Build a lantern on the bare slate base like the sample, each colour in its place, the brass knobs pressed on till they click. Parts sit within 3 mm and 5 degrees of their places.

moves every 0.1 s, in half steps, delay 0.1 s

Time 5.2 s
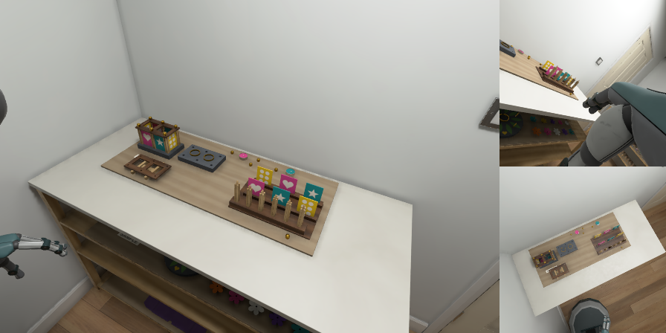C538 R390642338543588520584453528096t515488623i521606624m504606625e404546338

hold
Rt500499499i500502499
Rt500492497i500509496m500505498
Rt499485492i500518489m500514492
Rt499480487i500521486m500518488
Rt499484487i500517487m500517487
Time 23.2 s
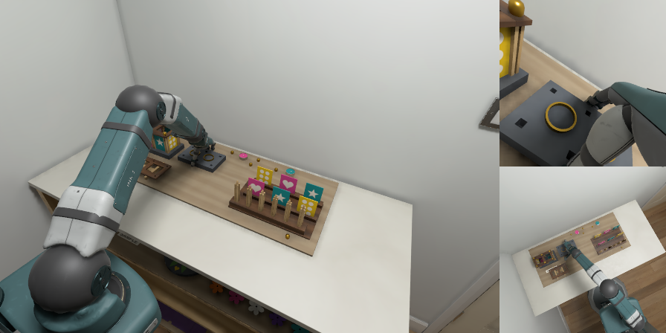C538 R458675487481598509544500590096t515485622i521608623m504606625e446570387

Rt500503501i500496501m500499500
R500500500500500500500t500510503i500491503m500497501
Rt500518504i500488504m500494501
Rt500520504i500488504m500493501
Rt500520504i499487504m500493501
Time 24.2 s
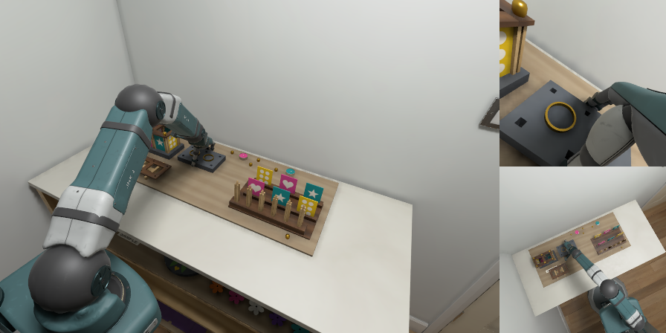C538 R458675486482598509542500591096t517487623i521608624m504605626e446569386

R507502462494482485500
R507502462494480485500t495518503
R504502462494480485500
R504502457494480485500
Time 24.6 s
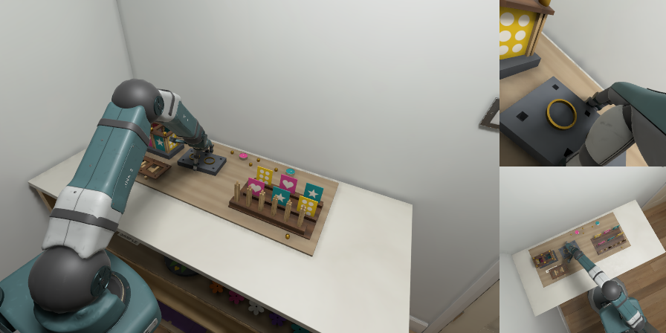C538 R460675479493600503529499596096t519488623i521608623m504605626e447564383

R501502447494478485500t493518503i501485504
R499504443495478483500
R499504440495478483500
R498502438495480483500
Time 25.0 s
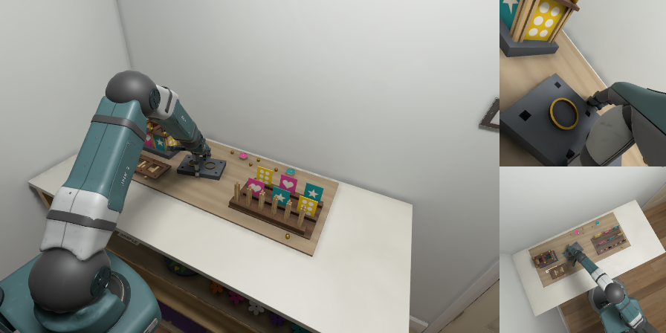C538 R461675468504600500515500599096t515488623i521608623m505606626e446558379

R498504438497480485500t498517503m500491500
R497504439498480483500
R497504439498478483500
R499504440498480483500
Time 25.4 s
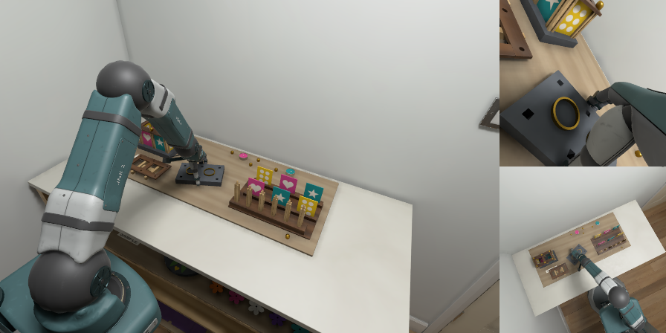C538 R461675458514599500502499600096t514489623i521608623m505606625e446554376

R500504442498480483500
R500504452498484486500t500516503i501484504m499491501
R500504462499488489500
R500506474499492494500
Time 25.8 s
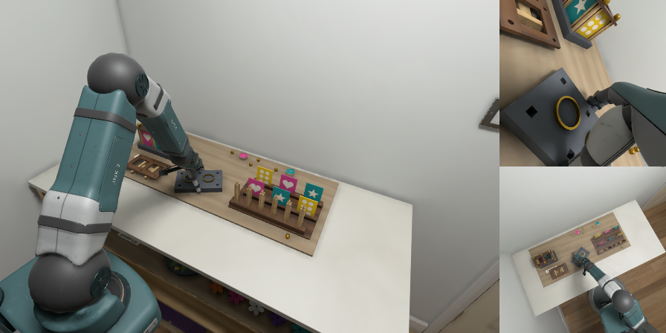C538 R461675448524597503490500600096t514489623i521608623m505606625e445549371

hold
R501504493498498499500
hold
R500500500500500500500
Rt501516503m499491501
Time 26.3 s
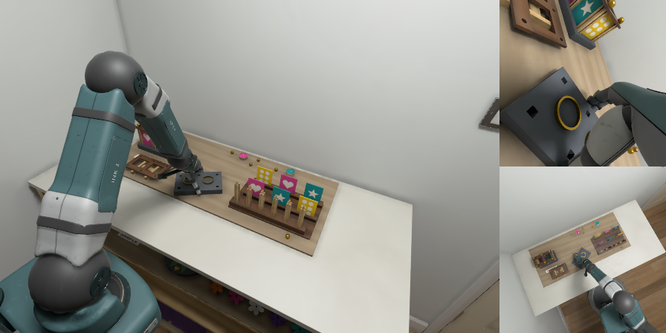C538 R461675446526597503488500599096t514488623i521607623m505606625e445548370

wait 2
R500500500
hold
Rt502517504m498492501
hold
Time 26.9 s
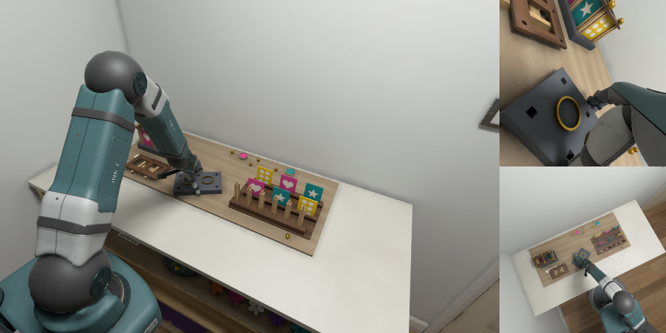C538 R461674446525597503488500599096t514488623i521607623m505605625e445548370

Rt502516504i500487504
Rt501508502i500495502m500497500
Rt500501500i500501500m501501500
Rt499499499i500502498m501503499
Rt499497499i500504497m500505498
Rt500492497i500509494m500509495
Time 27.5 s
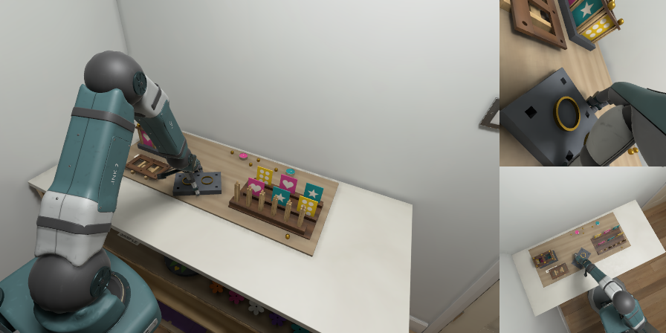C538 R460675446525597503488500599096t515485622i521608623m504607625e445548370

Rt500493497m500506497
Rt501498498i500502499
Ri500497502
Rt500502500
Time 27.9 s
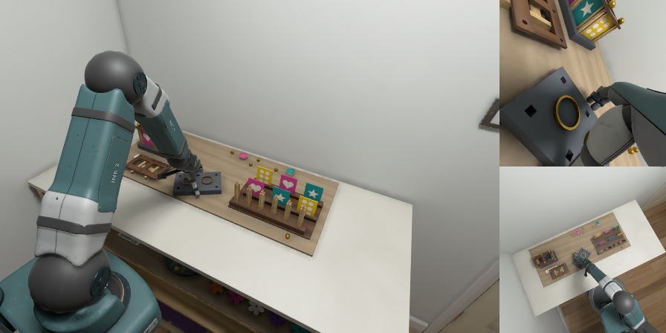C538 R461675446525597503488500599096t515478619i521616618m504614622e445548370

hold
hold
R501486498
R501470498
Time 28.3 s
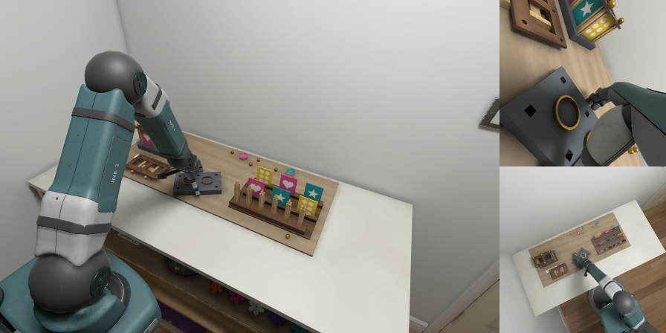C538 R461674446525597503488500599096t515480619i521613620m504614622e445548370

R501464498
R500468500
R500480500
hold
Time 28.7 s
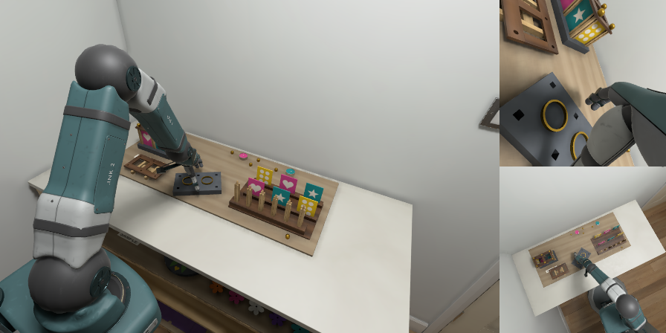C538 R461668446526597503488500599096t515480619i521613620m504614622e444545366

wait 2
Rt500501500
Rt500502501i500498501m500499500
Rt500504503i500496503m500496502
Rt500506503i500494503m500494503
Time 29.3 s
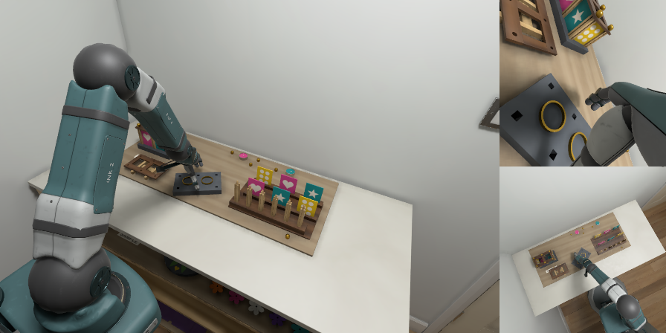C538 R461667446526597503488500599096t515482620i521612621m504613622e444544365

Rt500506503i501495503m500494503
hold
hold
hold
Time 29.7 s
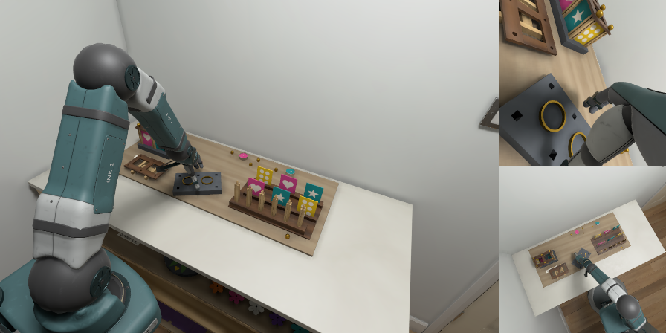C538 R461667446526597503488500599096t515488623i522607624m504606625e444544366

hold
R516500515499504502500t500511501i500488501m500487500
R531500532499510504500
R538500543499514507500t500514500i500487500m500488500
R538498543501514506500t500512500i500488500m500488500
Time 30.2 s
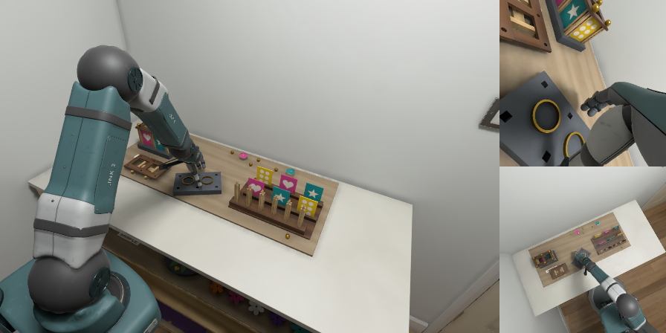C538 R464667449524597502491500600084t515497624i521596625m504596625e445546367

R538498543501514506500t500505500i500499500m500497500
R540498542502514507500t500507500i500495500m500497500
R540498542502514507500i500495500m500495500
R539500541501514506500i500495500m500495500
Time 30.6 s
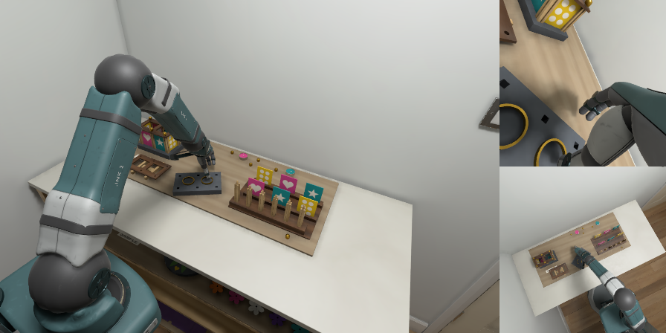C538 R472667458519598500502500600066t515507624i521588625m504588625e449550371

R539500541501512506500i500499500m499500500
R539500541502512507500t501509500i500495500m500498500
R539498541502514507500t501500500i500499500m499500500
R539498541502512507500t500499500m500498500
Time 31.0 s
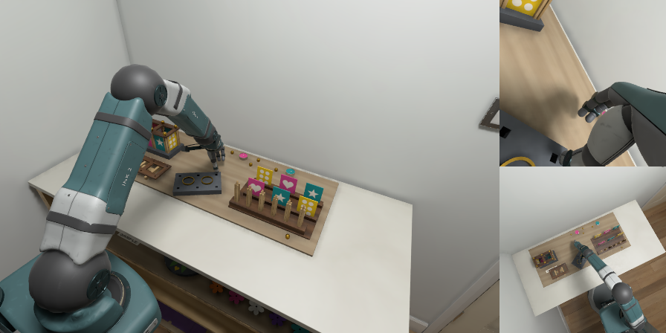C538 R480667468514599498513500599053t515515624i521581625m504584625e453557377

R539498541502512507500
R539500541502512507500
R538500543502512507500t500499500
R538500543502512507500
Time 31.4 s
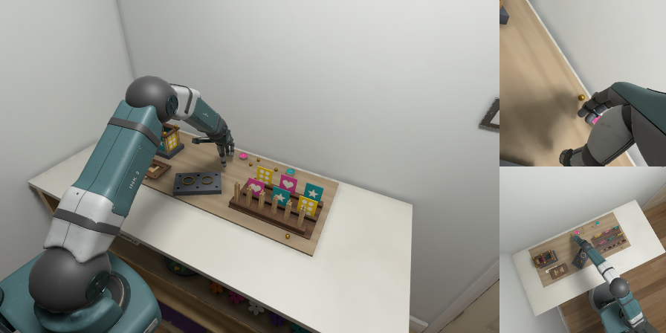C538 R487667475510600498521500598055t515512624i521582625m504583625e456563380

R539500541501512506500
R540500539502512504500
R539500541503512505500
R538500543503512505500
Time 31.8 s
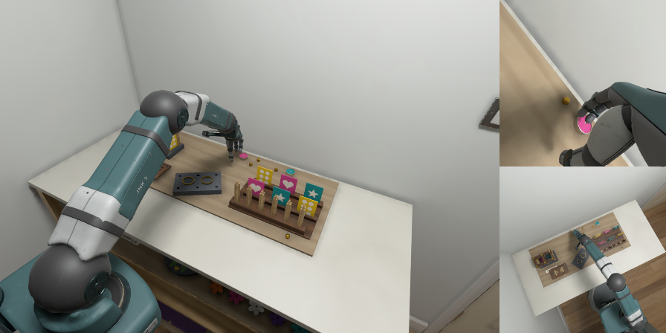C538 R496667485504600498530500595056t515512624i521582625m504583625e461575385

R536500539501510506500
R532498533502510504500
R521498522
R508500509502502501500
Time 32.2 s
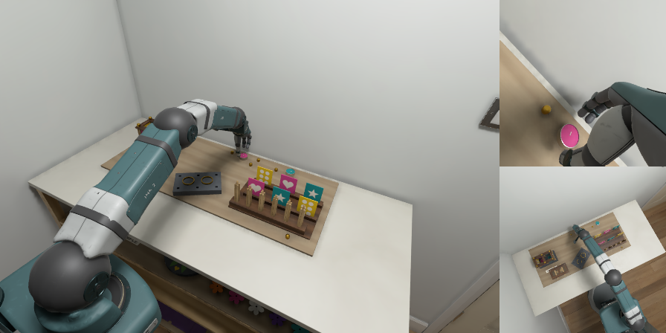C538 R502667493500600499537501593056t515512624i521582625m504583625e464585388

hold
hold
R498516496
R497532495
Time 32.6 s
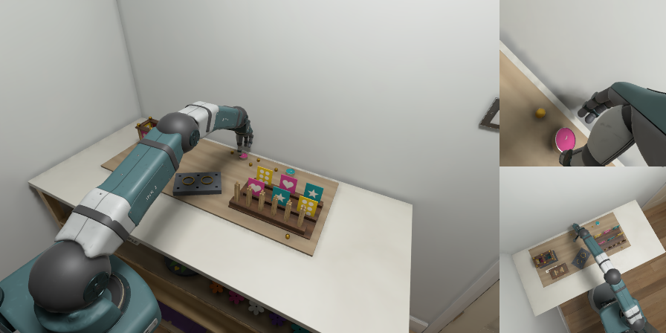C538 R503667494500600499537501593056t515512624i521582625m504583625e464586388

R497538498502502501500
R498534499
R500520500
hold
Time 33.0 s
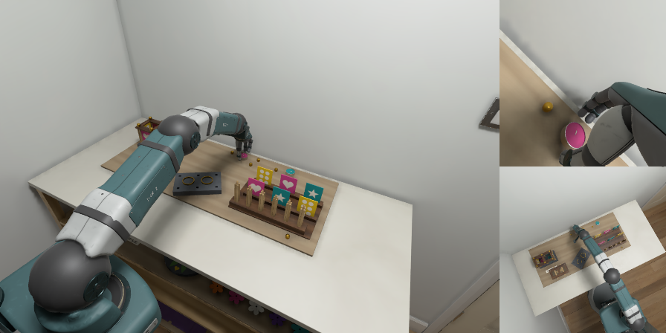C538 R502674493500600500538500592056t515512624i521582625m504583625e464589389

hold
Rt500505500i500495500m500495500
hold
Rt500505500i500495500m500495500
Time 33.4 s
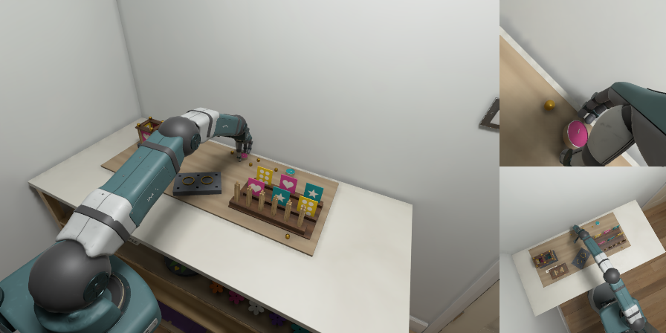C538 R502675493500600500538500592049t515515624i521579625m504579625e464589389

Rt500504500i500495500m500495500
Rt500504500i500495500m500495500
Ri500495500m500495500
Rt500504500i500495500m500495500
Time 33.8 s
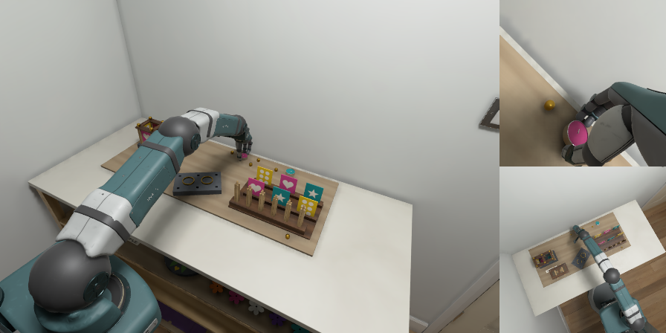C538 R502675493500600500538500592040t515519624i521573625m504574625e464589389

Ri500495500m500495500
Rt500504500i500495500m500495500
Rt500499500i499500500m500495500
Rt500503500i500498500m500500499
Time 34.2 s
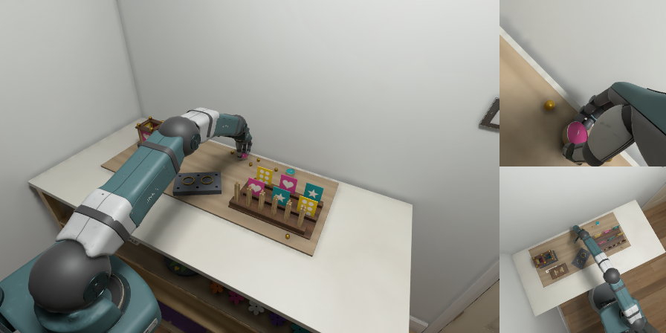C538 R502674493500600500538500592033t515520625i521569626m504568626e464589389

Rt500507499i500496499m500500499
Rt500506499i500497499
Rt500506499i500496499m500498500
Rt500505499
hold
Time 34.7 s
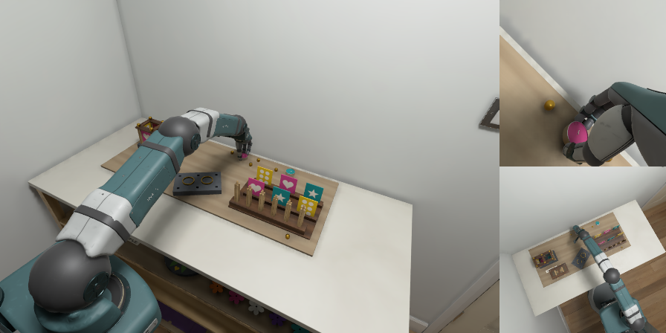C538 R502675493500600500538500592032t515522624i521569625m504569625e464589389

hold
R497484495500498500500
R487468487
R463460466500496500500t501506499
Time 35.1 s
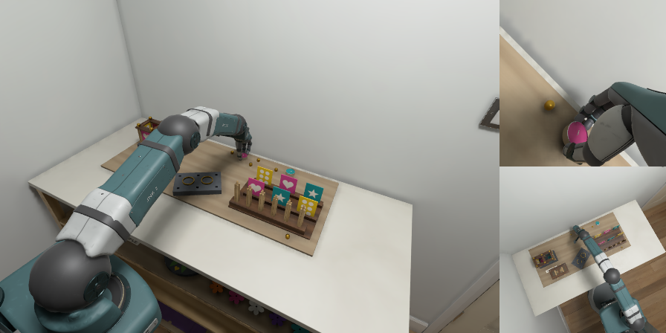C538 R502673492500600500538500593032t515521624i522568625m504569625e464588389

R439468444500494500500i499496499
R423474429500492500500
R417480424500492500500t501507499m500497499
R414484422499490502500i500495499
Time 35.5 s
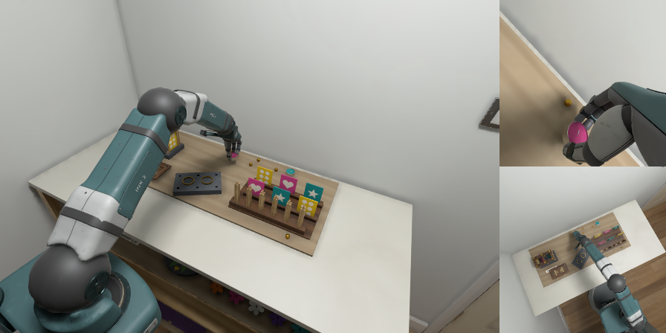C538 R489666481500600501534499594032t516521624i521568625m504569625e459569383

R414486422497490500500
R414484422497490500500t500507499
R414484422499490502500
R411484422499488502500
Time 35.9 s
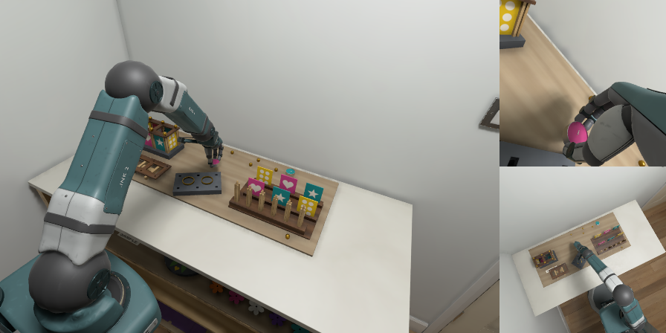C538 R472663464501600500527499596032t516521624i521568625m504568625e451553374

R413486423499488502500
R422494431497488500500
R432504441497488500500
R455520464
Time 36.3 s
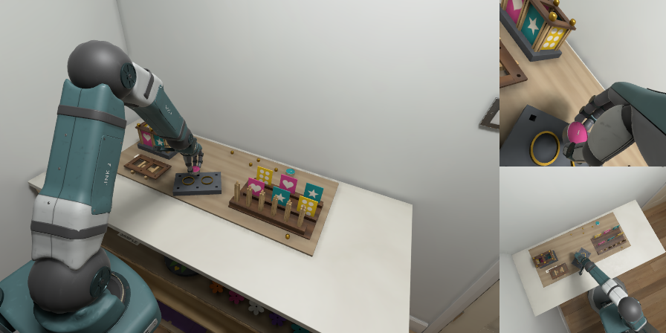C538 R456661449501600500519500598032t516521624i521568625m504568625e443543364

R478528485
R493524499
R497508500500500500500
hold
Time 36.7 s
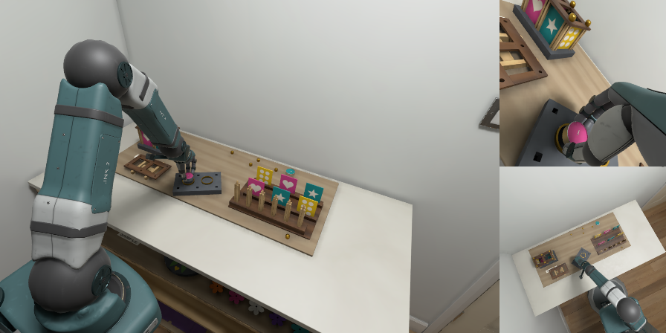C538 R451665445500600500516500599032t516521624i521568625m504568625e441542364

hold
R500502503495506506500
R502504504491514511500
R503506502490516513500
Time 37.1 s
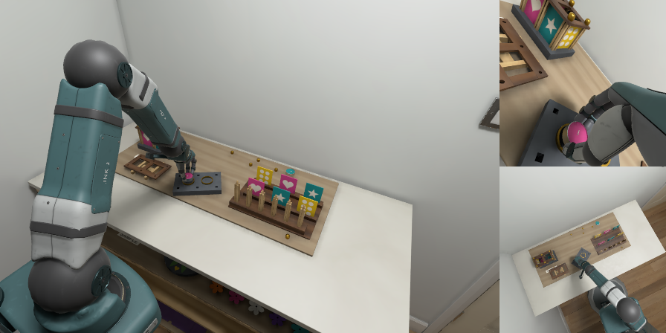C538 R451666445498600498519503598032t516521624i521568625m504568625e441543364

R503506502490516513500
R502506501491512508500
R503508502495506503500
hold
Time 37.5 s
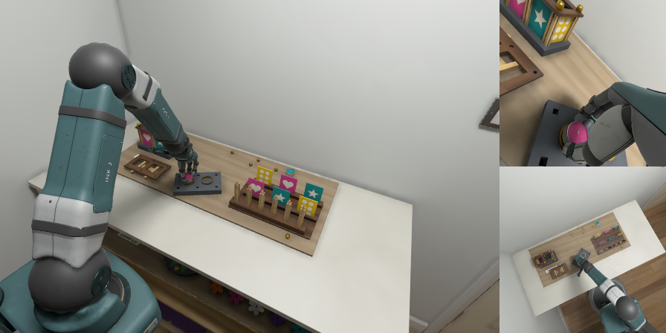C538 R451667446490599492528511595032t516521624i521568625m504568625e442544366

R502504501504498498500
R500504500508492493500
R497506498510488490500
R497504495510488490500
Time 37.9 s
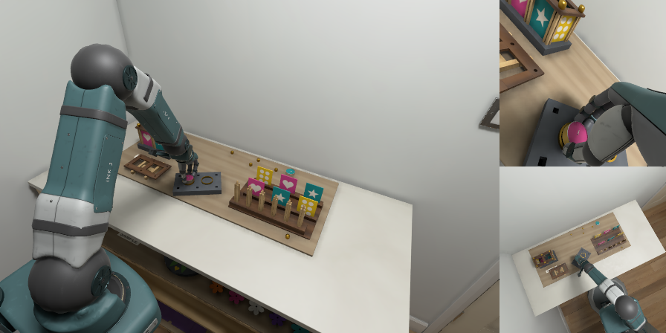C538 R452668446494600496524506597031t516521624i521568625m504568625e442544366

R497504495509490492500
R497504498505494494500
hold
hold
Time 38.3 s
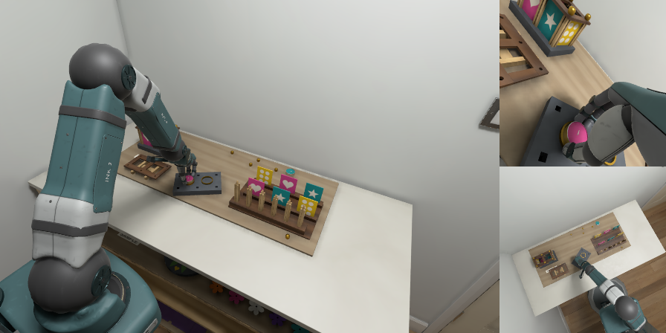C538 R451669445498600500519500598031t516521624i521568625m504568625e442544366

R498502499500500500500t500506499i499497499m501499500
Rt500502500i500499500m500499500
Rt500499500i500501500m500501500
Rt500497500i500503500m500503500
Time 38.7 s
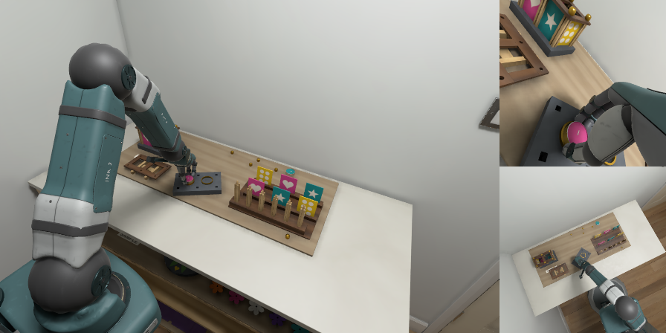C538 R451669445498600500519500598033t515521624i521569625m504568625e442544366

Rt500495500i500505500m500505500
Rt500492500i500510500m500512501
Rt500496500m500513501
Rm500507500
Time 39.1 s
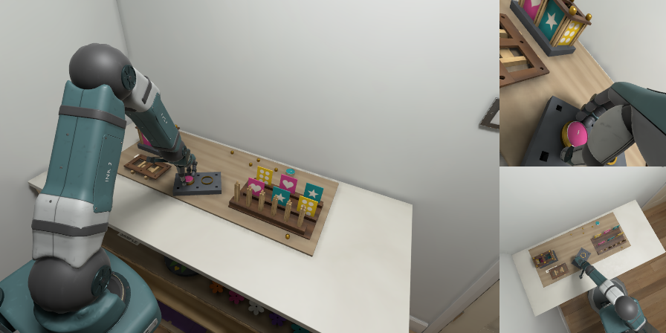C538 R451669445498600500519500598047t515514625i521576625m504577625e442544366

R500498500m500501500
hold
hold
Rm500499500
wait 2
R500502500500496497500
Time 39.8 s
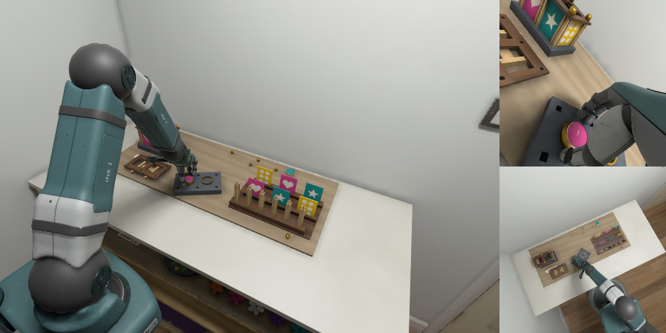C538 R451669445498600500519500598050t515514624i521579625m504580625e442544366

R501502498500494497500t500505500i500495500m500495500
R501502498500496497500
R500500500t500505500i500495500m500495500
Rt500504500i500495500m500495500
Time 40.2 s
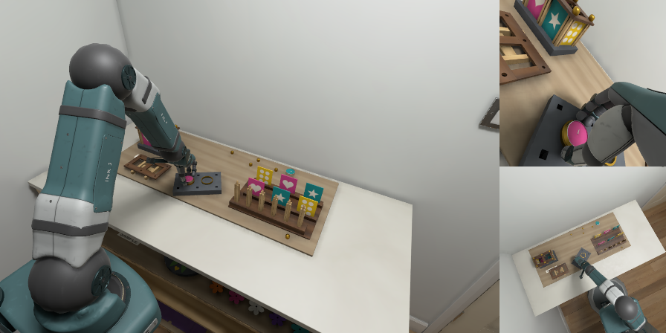C538 R451669445500600500517500599041t515518624i521575625m504575625e442544366

Rt500504500i500495500m500495500
Rt500504500i500495500m500495500
Rt500505500i500495500m500495500
Rt499500500i500497500m501500500
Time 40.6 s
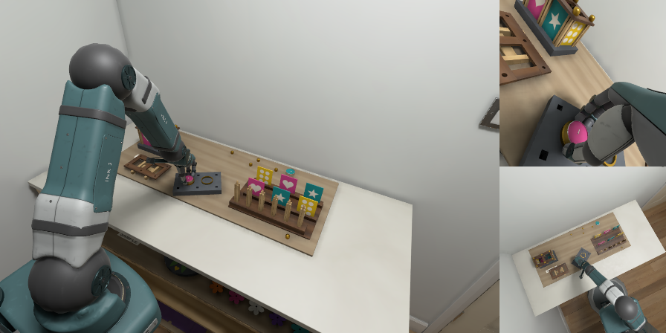C538 R451669445500600500517500599034t515521625i521570626m504570625e442544366

Rt500504499i500498499m500499499
Rt500508498i500496499m500498499
hold
Rt501505499i500497499
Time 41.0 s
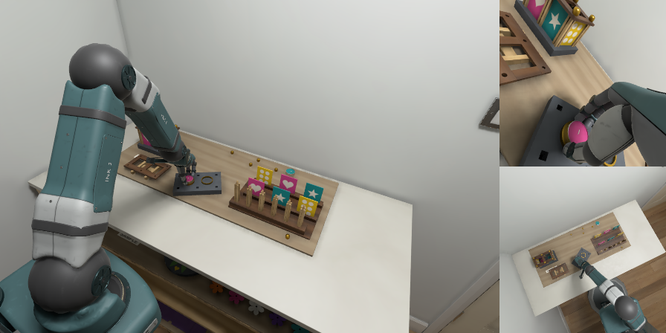C538 R451669445500600500517500599032t515522624i521569625m504570625e442544366

hold
hold
R500490500
R501480498
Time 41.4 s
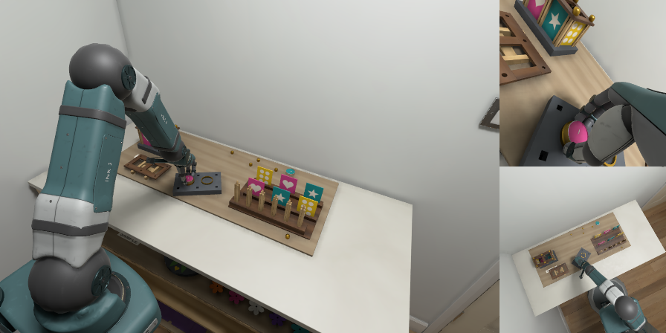C538 R451669445500600500517500599032t515522624i522569625m504570625e442544366

R500482497
R500492500
hold
hold
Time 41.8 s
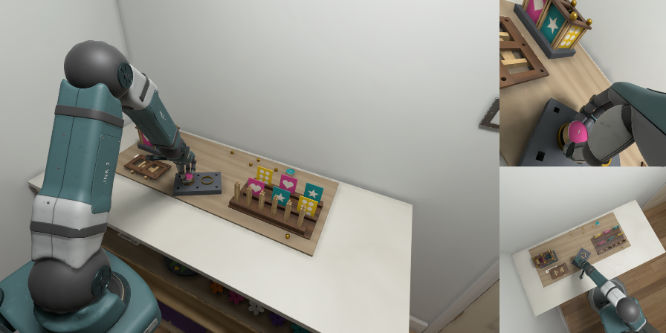C538 R451666445500600500517500599032t516522624i522569625m504569625e441543364

R500502500496506505500
R502502501493512509500
R502502501490514513500
R502502501491514511500
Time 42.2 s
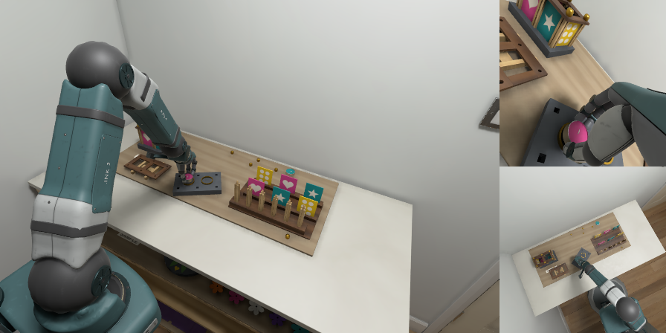C538 R451667445496600496522505597032t516522624i522569625m504569625e442543365

R502504501494512508500
R502508501496506505500
R503506502
R503504502501498498500
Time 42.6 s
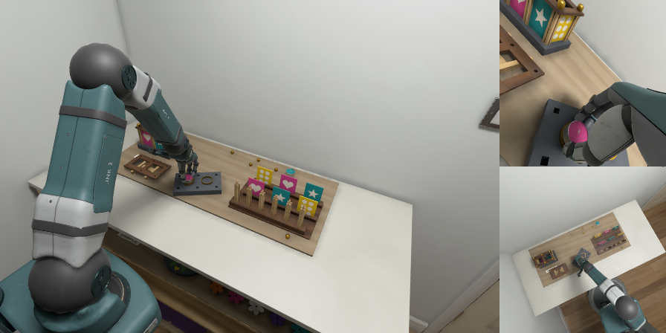C538 R451668445490599493528510595032t516522624i522569625m504569625e442544366

R500504500508492493500
R497506498510488490500
R495506496510488490500
R495506496509488492500
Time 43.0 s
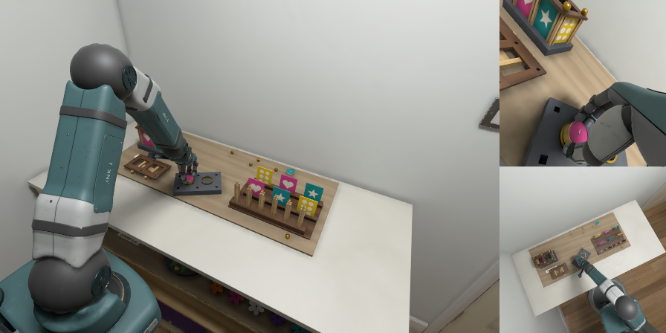C538 R451669445495600497523504597032t516522624i521569625m504569625e442544366

Rt500506499i499497500m500497499
R498502499501498498500t500507499
hold
Ri500496499
